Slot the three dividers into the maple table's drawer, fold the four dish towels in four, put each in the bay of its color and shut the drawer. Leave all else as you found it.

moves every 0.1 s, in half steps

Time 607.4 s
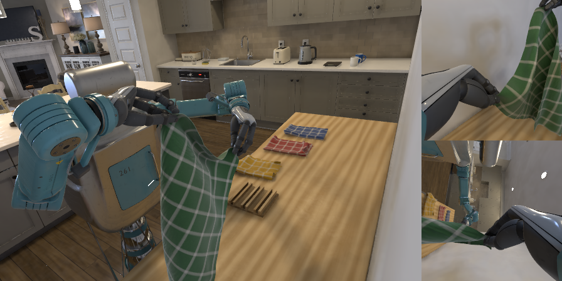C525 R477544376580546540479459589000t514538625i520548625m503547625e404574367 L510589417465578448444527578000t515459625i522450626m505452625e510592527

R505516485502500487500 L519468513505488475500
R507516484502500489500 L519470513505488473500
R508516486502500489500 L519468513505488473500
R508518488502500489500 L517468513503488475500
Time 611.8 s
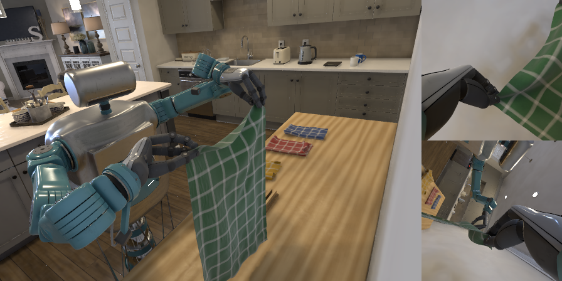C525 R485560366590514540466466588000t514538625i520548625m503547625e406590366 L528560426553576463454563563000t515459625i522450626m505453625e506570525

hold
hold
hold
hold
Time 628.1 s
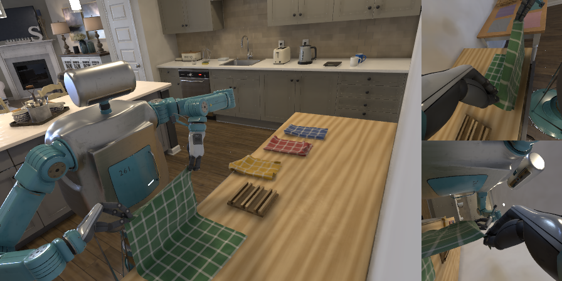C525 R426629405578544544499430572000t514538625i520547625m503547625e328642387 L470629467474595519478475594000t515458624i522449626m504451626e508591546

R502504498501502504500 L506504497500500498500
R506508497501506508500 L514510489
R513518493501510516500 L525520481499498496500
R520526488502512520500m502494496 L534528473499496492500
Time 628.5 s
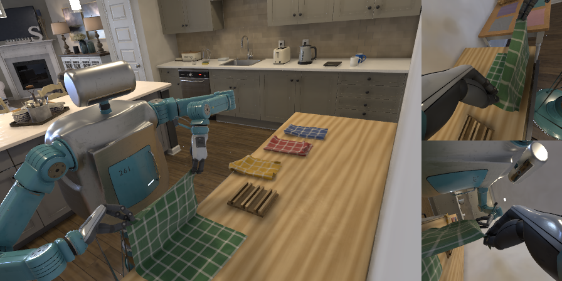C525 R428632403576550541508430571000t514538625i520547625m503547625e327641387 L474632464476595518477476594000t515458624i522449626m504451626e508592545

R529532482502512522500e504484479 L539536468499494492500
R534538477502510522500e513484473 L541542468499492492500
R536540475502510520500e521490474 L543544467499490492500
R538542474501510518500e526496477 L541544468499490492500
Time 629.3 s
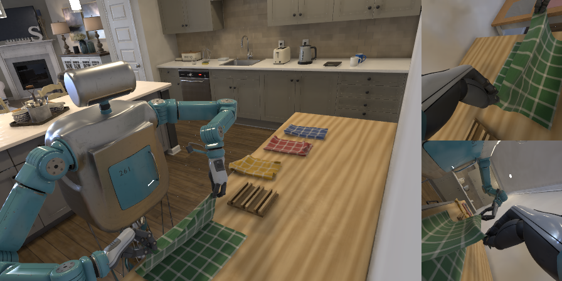C525 R443651392563570534535435567000t514538625i520547625m504548625e338639377 L491651450482597514461479590000t515458624i522449626m504451626e509601536

R536548475501504518500 L534550473499490496500
R534548477501504518500 L532550476501490496500e500516478
R532546478499504516500 L530550478502490498500
R530546478499504516500 L528548478502490500500
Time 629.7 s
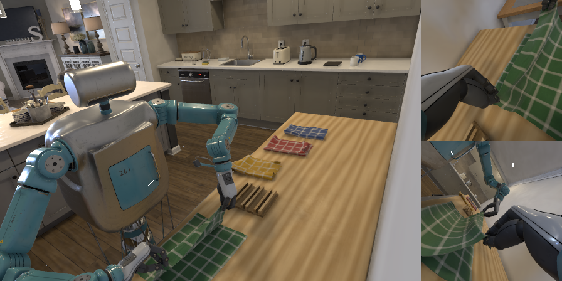C525 R450662387555577534545439565000t514538625i520547625m504548625e347641375 L498662444482597514455479587000t515458624i522449626m504451626e509605531

R529544480501504516500 L526546479502492502500
R529542480501504516500 L525544479502492502500
R527540483501502516500 L525540481502492502500
R525538483501502516500 L523538483504494501500
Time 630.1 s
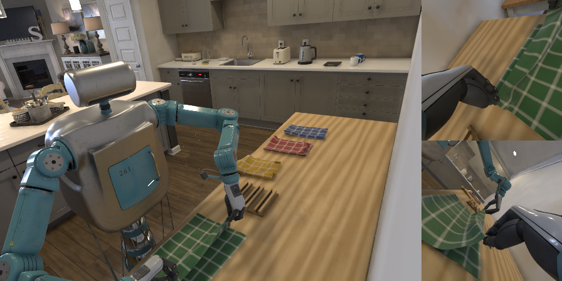C525 R455671383546582534553444564000t514538625i520547625m504548625e356643374 L503671440480597516450476583000t515458624i522449626m504451626e508610526

R522534486501502516500 L521534484504496501500
R520530486501502514500 L519532484504496501500
R520528486500502512500 L518530486503494504500
R518526486502502510500 L516528487503496504500
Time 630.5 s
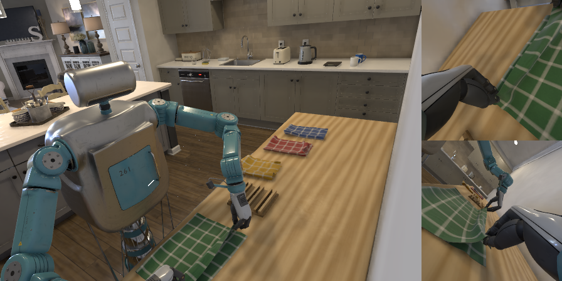C525 R459677380538586535559449562000t514538625i520547625m504548625e364643374 L507678437477596518448472581000t515458624i522449626m504451626e506613521

R516524489501502508500 L514526489502498502500
R514524489501500508500 L512524490502498500500
R513520491501500508500 L513520491502498502500
R511516492 L511516492
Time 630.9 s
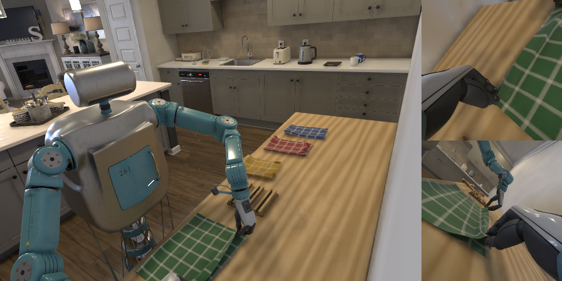C525 R462682378533587536562451561000t514538625i520547625m504548625e371643374 L510683435476595520448470580000t515458624i522449626m504451626e505615517

R507512495499500504500 L507512495
R503508495 L504508497
hold
hold
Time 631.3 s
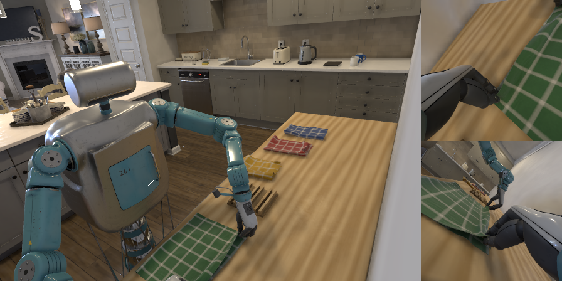C525 R463684377532588535563452562000t514538625i520547625m504548625e373643374 L510684434476595520448470580000t515458624i522449626m504452626e505616516

hold
hold
L502500500
R502500500
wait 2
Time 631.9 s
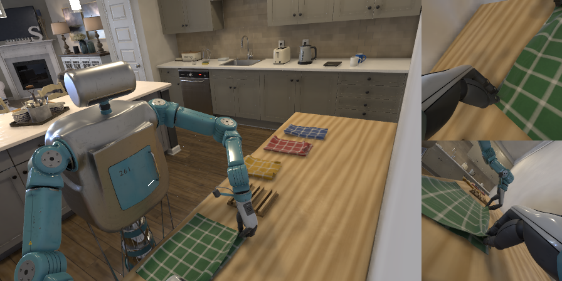C525 R463684377532588535563452562000t514538625i520547625m504548625e373643374 L511684434476595520448470580000t515458624i522449626m504452626e505616516

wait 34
Rt503523491i500487494m500495497 Lt502480492i497516493m500507496
Rt502513495i501499500m500502499 Lt501491496i498506497m500499498
Rt501497498i501511501m500511500 Lt500507499i498491500m500491498
Rt501487499i502519501m500522502 Lt499517500i498485500m500478502
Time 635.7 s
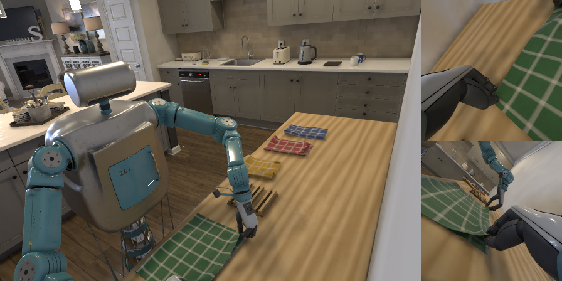C525 R463684377532588535563452562000t514538624i520552626m504554625e373643374 L511684434476595520448470580000t515460623i522445626m504446625e505616516

Rt501485500i501519500m500518500 Lt500519500i499483499m500482500
Ri501514500 Lt500513501m500489500
Rt500496500i500506500m500503499 Lt500505501i499495500
Ri500501500 Lt500500501
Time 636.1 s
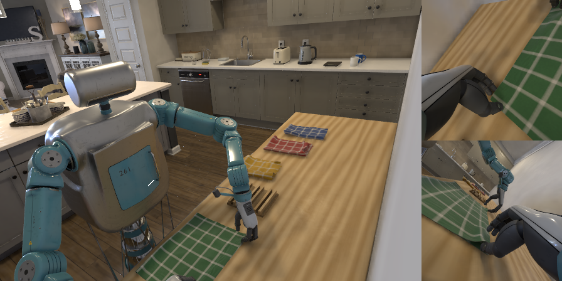C525 R463684377532588535563452562029t515525624i521569625m504569625e373643374 L511684434476595520448470580030t515476625i521431625m504431625e505616516

Rm500499500 Lt500499500
hold
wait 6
R497494496 L502496500
R497488493 L506490497497500496500
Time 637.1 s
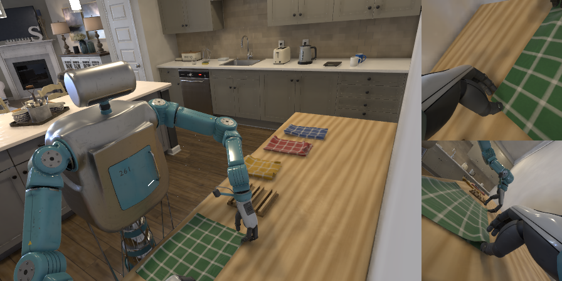C525 R463683377532588535563452562028t515525624i521569625m504568625e373643374 L511684434476595520448470580029t515475624i521431625m504431625e505616516

R494478491 L507478495495504493500e505484507
R492470491496500503500 L507470493493508493500e506480509
R491464494495498505500 L503466493491514494500
R492462500493496507500e488476478 L499466492489520494500
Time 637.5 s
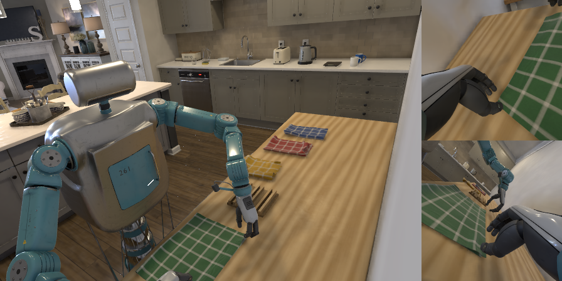C525 R461676375530590533563455563028t515525624i521569625m504568625e371640372 L512677432482597515453478585029t515475624i521431625m504431625e506613518

R492464510492496510500 L494466489489526494500
R490466520490496510500 L488468488489528496500
R490470530489496508500 L481472487489530496500
R491476540489496508500 L475478484491532498500
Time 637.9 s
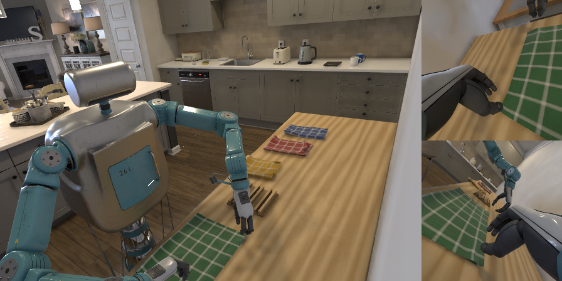C525 R459670380522594527564465568028t515525624i521569625m504568625e368636368 L509671430488599510471487595029t515475624i521431625m504431625e507611520

R493486548489496508500 L472486481493534497500
R492492556489498508500 L470492479493534497500
R492498563491498508500 L465498478494534499500
R492500567491498508500 L463500477494534499500
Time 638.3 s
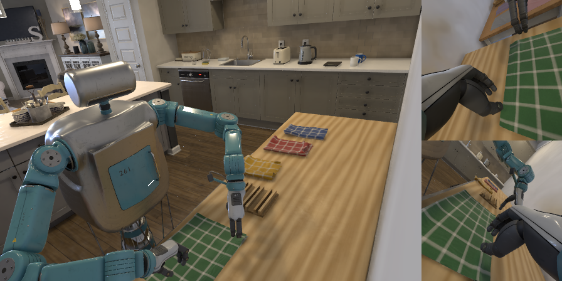C525 R457668392516597520565475572028t515525624i521569625m504568625e366635367 L502669425492599508496492600029t515475624i521431625m504431625e506612518

R493502569491496508500 L463500477496534499500e496500476
R493502569491496506500 L465502476496534499500e495500474
R493502569491498506500 L465502476495534497500
R493502569491498508500 L463502478495532497500
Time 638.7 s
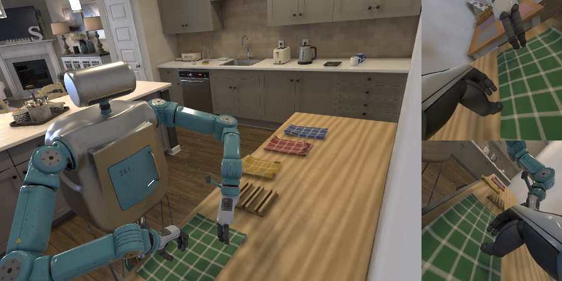C525 R455669407511599513564483575028t515525624i521569625m504568625e367636368 L495670420496600506521495598029t515475624i521431625m504431625e505612512

R493500569491498508500 L463500478496532499500
R493500569491498506500 L463500477494534499500
R493502571489496506500 L465500476494534499500
R491502569489496508500 L465502476495534497500
